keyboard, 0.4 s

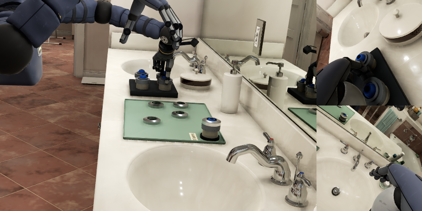R -7 162 1024, 0 100 0, 100 0 -1, 96, tips 15 -12 123, 21 106 124, 4 106 125, -13 107 122, -28 104 102. L 63 432 1780, 0 100 0, 13 0 -99, 58, tips 15 -10 124, 24 -83 126, 6 -84 126, -10 -41 66, -22 -39 59. Base. Camera 497, 2 29 96, 100 -8 0

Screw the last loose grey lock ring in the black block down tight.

L> r1 s1 q4 x1
